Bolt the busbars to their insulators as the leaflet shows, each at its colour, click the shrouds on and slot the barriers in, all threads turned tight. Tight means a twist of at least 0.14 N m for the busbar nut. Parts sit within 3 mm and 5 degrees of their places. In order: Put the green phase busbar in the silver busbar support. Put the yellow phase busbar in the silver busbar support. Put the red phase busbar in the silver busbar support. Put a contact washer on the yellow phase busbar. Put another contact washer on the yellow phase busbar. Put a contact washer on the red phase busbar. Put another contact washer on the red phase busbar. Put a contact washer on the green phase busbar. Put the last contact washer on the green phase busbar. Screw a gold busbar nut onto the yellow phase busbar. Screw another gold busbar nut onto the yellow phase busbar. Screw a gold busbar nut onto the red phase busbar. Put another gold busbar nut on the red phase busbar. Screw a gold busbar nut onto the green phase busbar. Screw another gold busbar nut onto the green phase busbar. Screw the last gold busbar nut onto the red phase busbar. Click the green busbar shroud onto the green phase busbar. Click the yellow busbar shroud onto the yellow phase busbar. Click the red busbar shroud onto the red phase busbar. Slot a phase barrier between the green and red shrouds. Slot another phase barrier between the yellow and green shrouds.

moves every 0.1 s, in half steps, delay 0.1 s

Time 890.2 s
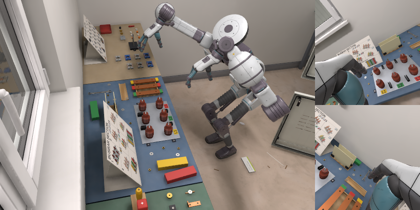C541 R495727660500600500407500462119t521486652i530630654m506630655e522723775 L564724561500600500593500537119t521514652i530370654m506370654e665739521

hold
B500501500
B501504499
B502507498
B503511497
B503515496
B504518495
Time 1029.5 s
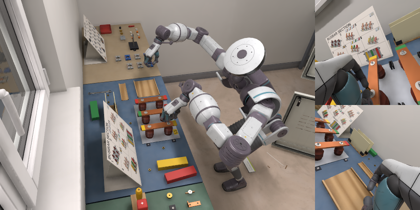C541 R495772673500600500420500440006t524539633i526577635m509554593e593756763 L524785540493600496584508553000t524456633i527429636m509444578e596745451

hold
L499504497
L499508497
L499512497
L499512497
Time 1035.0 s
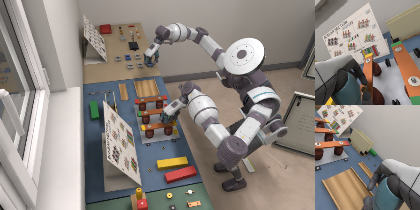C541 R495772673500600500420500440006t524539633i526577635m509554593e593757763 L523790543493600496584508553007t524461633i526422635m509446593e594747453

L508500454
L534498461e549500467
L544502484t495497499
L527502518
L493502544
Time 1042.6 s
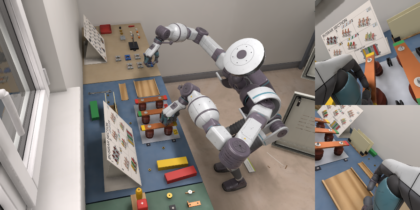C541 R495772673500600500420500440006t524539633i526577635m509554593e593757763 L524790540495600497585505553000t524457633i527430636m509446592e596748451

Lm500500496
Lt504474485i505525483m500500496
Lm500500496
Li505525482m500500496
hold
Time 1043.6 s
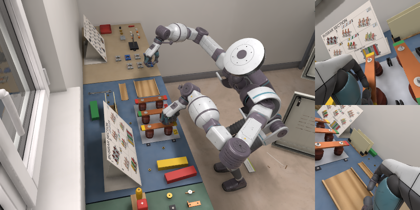C541 R495772673500600500420500440006t524539633i526577635m509554593e593757763 L524790540495600497585505553000t524456633i527429636m509446580e596748451

L498504499500538500500
L498506499500540500500
L498506499501540498500
L497506501501540498500
L497506501500540500500
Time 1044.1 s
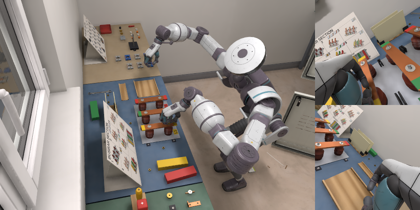C541 R495772673500600500420500440006t524539633i526577635m509554593e594755763 L524790540495600499597505523000t526457634i527429636m509444579e606751444

L498506499500540500500
L498506499500540500500e537510481
L498506499502538501500
L498506499502528501500
R498502499 L498502499500496500500
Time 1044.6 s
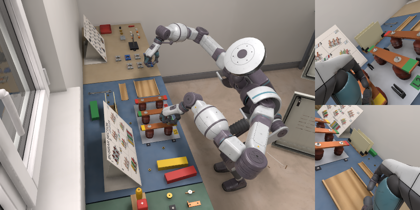C541 R495772673500600500420500440006t524539633i526577635m509554593e594756763 L524790540495600500599505488000t527457634i527429636m509444579e615754440

hold
hold
hold
hold
hold
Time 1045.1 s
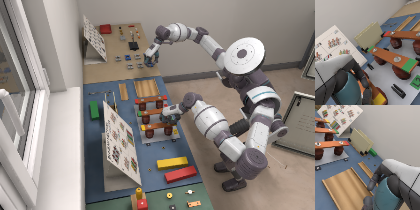C541 R495772673500600500420500440006t524539633i526577635m509554593e594756763 L524790540495600500599505490000t526457634i527429636m509444579e614754440

L498504499500502500500
L498506499500512500500
L498506499500522500500
L498506499500526500500
L498506499500524500500
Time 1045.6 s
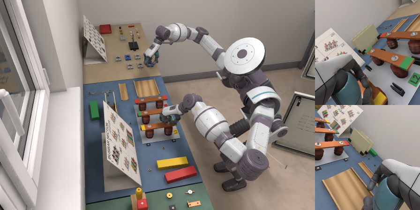C541 R495772673500600500420500440006t524539633i526577635m509554593e594756763 L524790540495600501598505480000t527457634i527429636m509444579e615755439

L498506499500516500500t499474484
hold
hold
L498500499500500500500
hold
hold
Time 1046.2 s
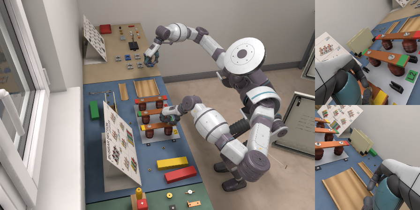C541 R495772673500600500420500440006t524539633i526577635m509554593e594756763 L523790540495600501596505472000t526457634i527429636m509444579e617756439

hold
L500500500500500500500
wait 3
Lt500475485i505525483
Lt499487494i502513493
Lt500501500i500501500
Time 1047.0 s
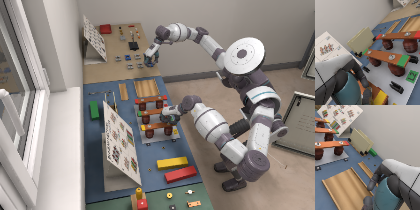C541 R495772673500600500420500440006t524539633i526577635m509554593e594756763 L523790540495600501596505473000t526457634i527429636m509444579e617756439

Li500499500
hold
Lt501502500i500498500
Lt500502500i500498500
Lt499505500i499494500m500501502
Li499494499m500501507
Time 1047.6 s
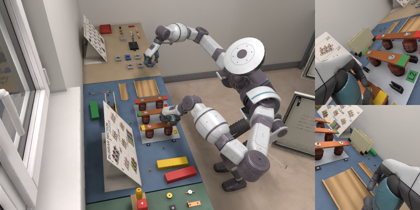C541 R495772673500600500420500440006t524539633i526577635m509554593e594756763 L523790540495600501596505472003t526459634i527427636m509444579e617756439

Lt498502499m500500507
Lt499500499i500499499m500500508
Lm500500507
hold
L500498500t499499500m499500503
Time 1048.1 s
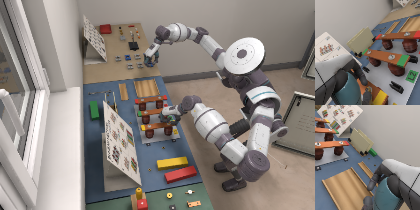C541 R495772673500600500420500440006t524539633i526577635m509554593e594756763 L523790540495600501596505472008t525462633i526422635m509446591e617756439

L500492500500504500500
L500482500m500500501
L500474500
L497478489500496500500
L494490468500492500500
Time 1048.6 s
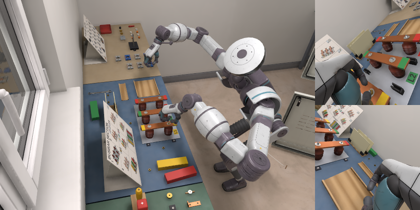C541 R495772673500600500420500440006t524539633i526577635m509554593e594756763 L523785540495600501595505471007t524461633i526422635m509446593e617755439

L488504444500486500500
L484512426502480501500
L483524419501478503500e547508484
L485534420499476502500
L486544427499476502500
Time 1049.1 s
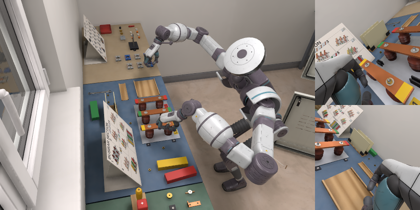C541 R495772673500600500420500440006t524539633i526577635m509554593e594756763 L519789523494600501599506487007t524461633i526422635m509446593e625756435

L486550435499478502500
L488544449499484502500
L492532467499488502500
L496518482
L497508492
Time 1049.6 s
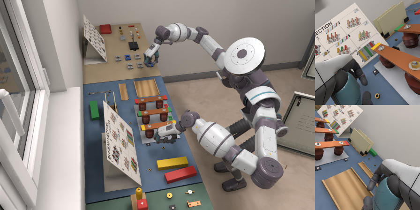C541 R495772673500600500420500440006t524539633i526577635m509554593e594756763 L516799509493600500600507503007t524461633i526422635m509446593e633761433

L499502497500498500500
hold
hold
L500514504499494502500
L498532508499488502500
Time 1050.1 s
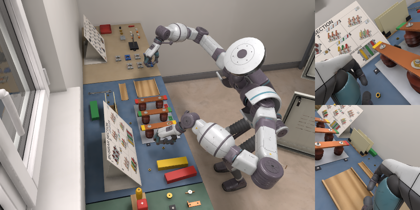C541 R495772673500600500420500440006t524539633i526577635m509554593e594756763 L516800508492600500600508504007t524461633i526422635m509446593e633762433

R500500500 L496550512500482500500e479510505
L495558511500480500500e477512506
L496548507499488502500
L501532503
L503514499
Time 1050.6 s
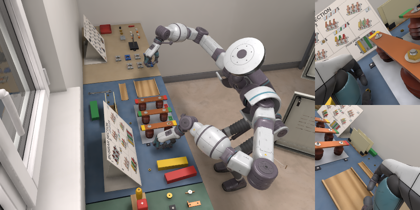C541 R495772673500600500420500440006t524539633i526577635m509554593e594756763 L515812511492600499598508517007t524461633i526422635m509446593e629765434

L500506500
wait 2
Lt501501501
hold
L500502500t501500501i500502500
L500498500t500496501i500505500
L500496500
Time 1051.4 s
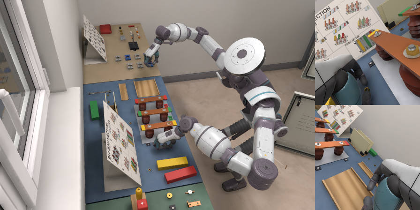C541 R495772673500600500420500440006t524539633i526577635m509554593e594756763 L515813511492600498598509517007t524461633i526422635m509446593e629766434

L500496500t500496500i501505500
Lt500497500i500505500
L500498500t500497500i500505500
Lt500501499i500501499
Lt501498498i501503498m500500499
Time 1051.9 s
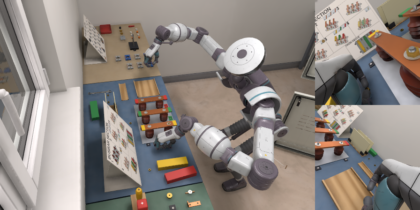C541 R495772673500600500420500440006t524539633i526577635m509554593e594756763 L515812511491600498598509517000t524457634i527429636m509446593e629766434

Lt501495496i501505496m500501496
Lt501492497i501506497
L500496500m500500496
L500492500i501507497m500500496
L500482500t501492496m500500496
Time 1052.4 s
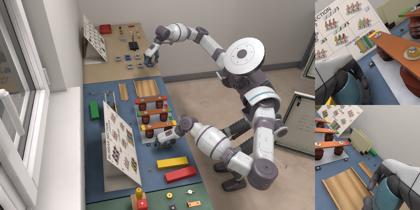C541 R495772673500600500420500440006t524539633i526577635m509554593e594756763 L515812511492600498598509517000t524457633i527429635m509446588e629765434

L499474502500498500500m500500496
L493462510500494500500
L483452520500488500500m500500496e456476516
L472436533498480499500e432468523
L464422540498476499500e415458535
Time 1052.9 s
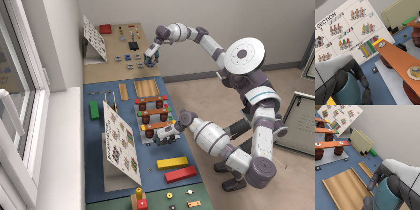C541 R495772673500600500420500440006t524539633i526577635m509554593e594756763 L514804513491600498597509522000t524457634i527429635m509446582e625762435

L458420546500474500500m500499498
L453428552500474500500
L449450559498474499500
L445472564498476499500e402470564
L456492551498482499500e425482554
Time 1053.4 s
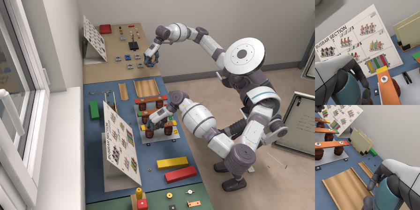C541 R495772673500600500420500440006t524539633i526577635m509554593e593756763 L502785525493600497589508544000t524457634i527429635m509445579e600752448

L469502534500488500500e456490533
L486506515e477500518
L495502504499498502500e493498505
L499502502e496502503
Le500500500
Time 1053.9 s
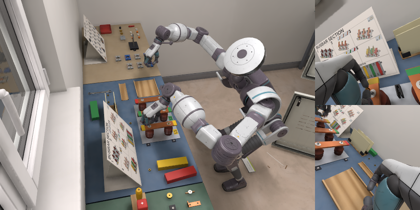C541 R495772673500600500420500440006t524539633i526577635m509554593e594756763 L495785533493600496584508553000t524457634i527429636m509445579e588750456

hold
hold
L498504499
L498508499
L498512499
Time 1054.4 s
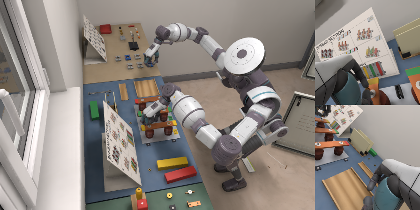C541 R495772673500600500420500440006t524539633i526577635m509554593e594756763 L495785534493600495584508553000t524457634i527429636m509445579e588750457

L498510499
L500510500
L500510500
L500512500
L500516500
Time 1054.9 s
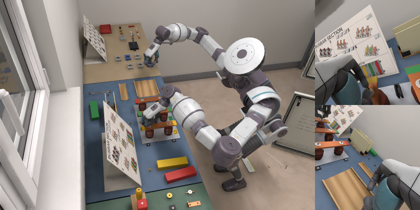C541 R495772673500600500420500440006t524539633i526577635m509554593e594756763 L494787533493600495584509553000t524457633i527429636m509445579e588751456

hold
hold
hold
L498500499t501494499i502509495m500499499
hold
